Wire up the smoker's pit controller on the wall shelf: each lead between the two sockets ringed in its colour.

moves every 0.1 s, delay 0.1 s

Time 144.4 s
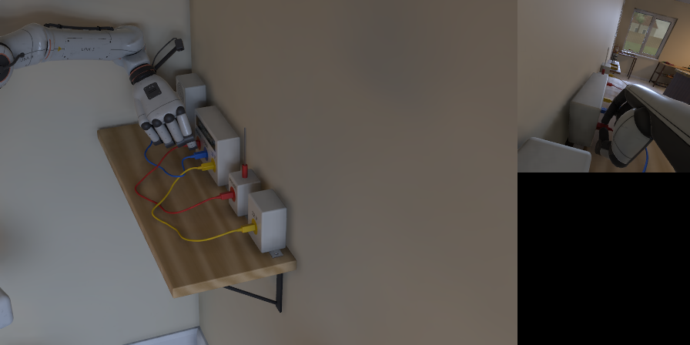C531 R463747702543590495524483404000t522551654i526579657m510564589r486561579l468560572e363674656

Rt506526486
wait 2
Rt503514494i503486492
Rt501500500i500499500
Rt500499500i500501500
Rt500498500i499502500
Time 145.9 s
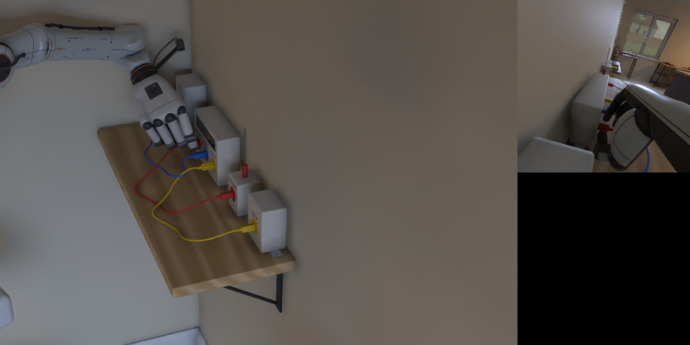C531 R464747702543590495524483405012t524543654i525590656m509562602r486558589l469556581e363674656

R498499498r500500503l500500502
Rm500500502r500500502l500500502
R498498499r500499502
R498497499l501500501
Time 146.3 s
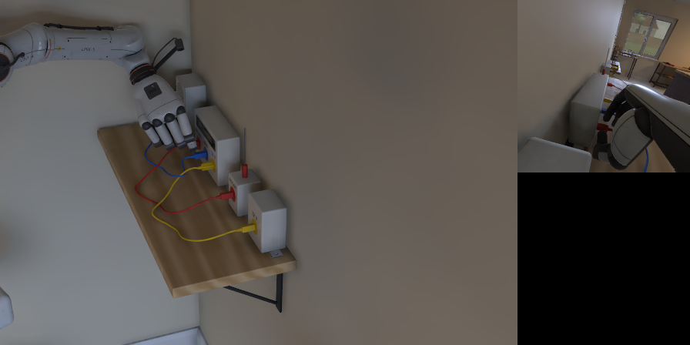C531 R463747702543590495524483405011t524543654i525590656m509561605r486558593l469555584e362673655

R496493498
R492488496
R487485494500497500500
R481485492500494500500
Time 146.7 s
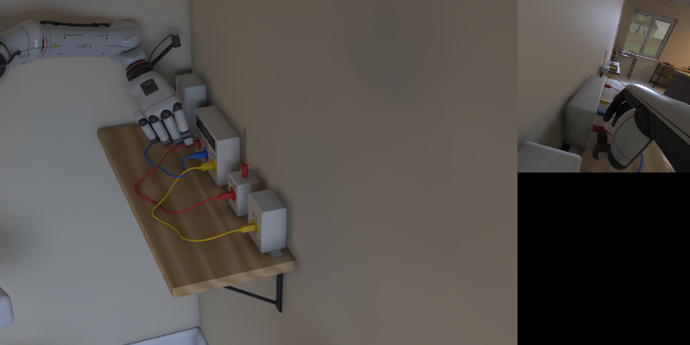C531 R460743700543590495526483405011t524543654i525590656m509561605r486557593l470555585e359670652

R481488492500494500500
R486492494500496500500
R492496496
hold
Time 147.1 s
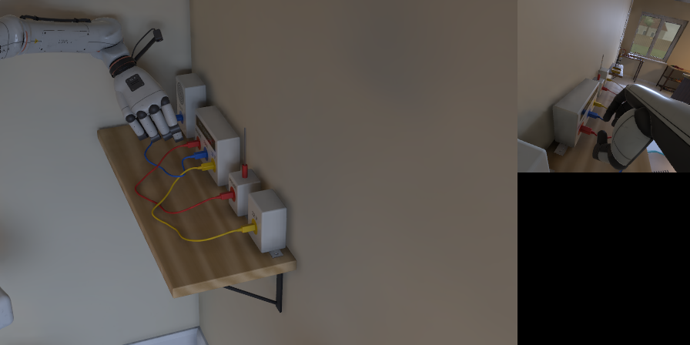C531 R454739698544590498532483407011t524543654i525590656m509561605r486557593l470555585e353666646

hold
hold
hold
hold
hold
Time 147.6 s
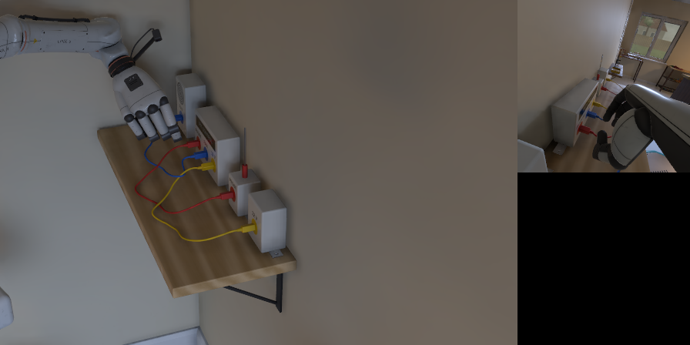C531 R454739698544590498532483407011t524543654i525590656m509561605r486557593l470555585e354666646

hold
R499498499
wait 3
R493495496501497501500t500494501i499506500
R485490492502494502500t500490501i499510500
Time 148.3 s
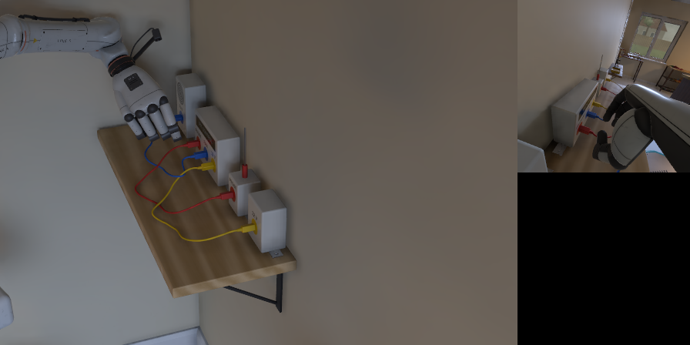C531 R453739698543590498533483407011t524543654i525590656m509561605r486557593l470555585e352665644

R474482486504491502500
R465477483504488503500
R460474481504487504500
R463477482504488505500
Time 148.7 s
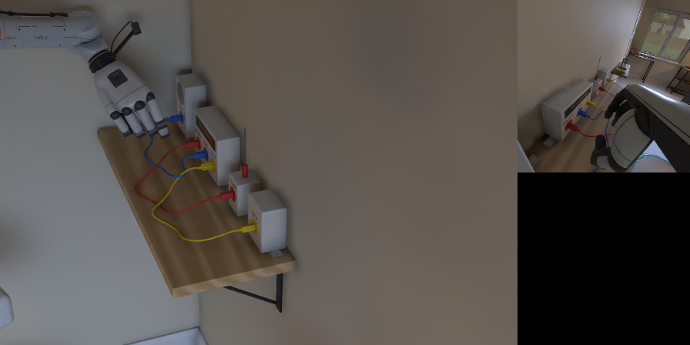C531 R443732693540591508545488412026t524534655i524600656m509562606r486557593l470555585e342659631

R472482486503491504500
R482488490502494503500
R491494495501497502500
hold
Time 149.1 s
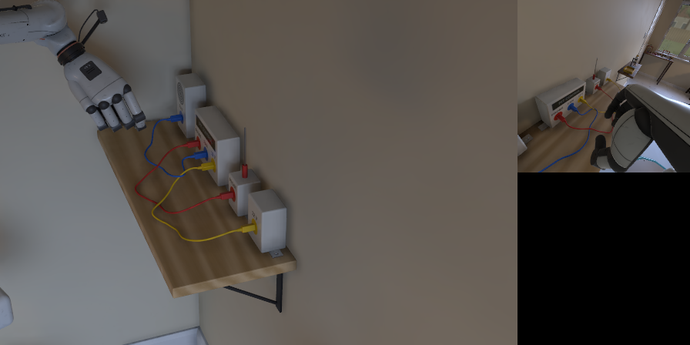C531 R430724687533592518559495419026t524533655i524600656m509562606r486557593l470555585e330656612

hold
hold
hold
hold
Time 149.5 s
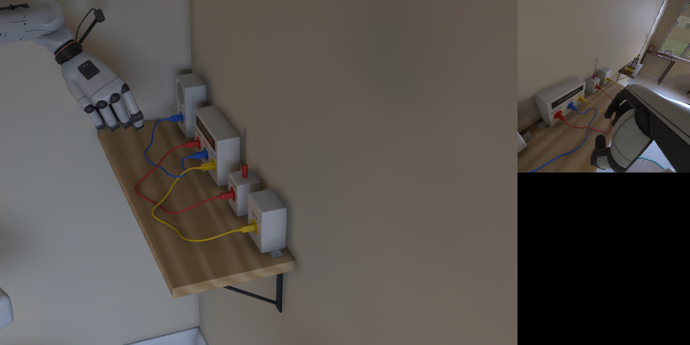C531 R430724687533593518559495419026t524533655i524600656m509562606r486557593l470555585e330656613

hold
hold
hold
hold
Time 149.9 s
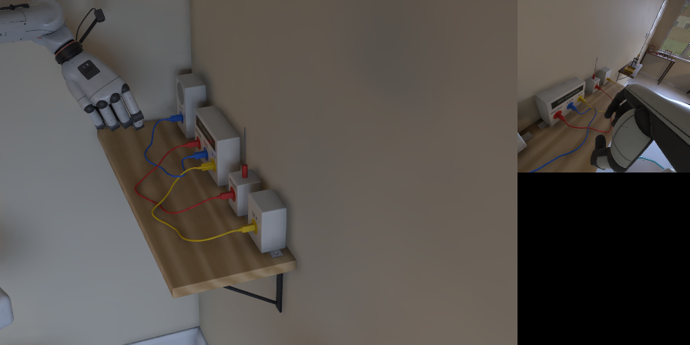C531 R430724687533593518559495419026t524533655i524600656m509562606r486557593l470555585e330656613

hold
hold
hold
hold
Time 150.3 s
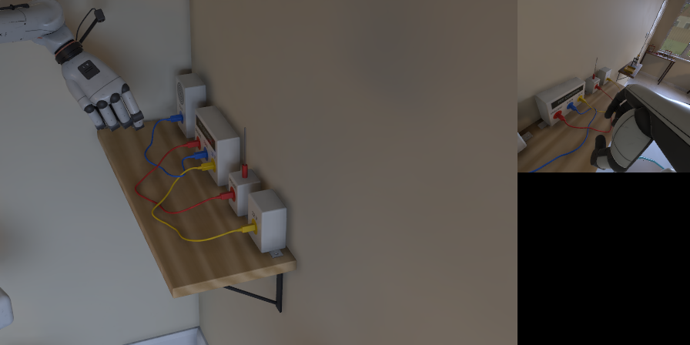C531 R430724687533593518559495419026t524533655i524600656m509562606r486557593l470555585e330656613

done
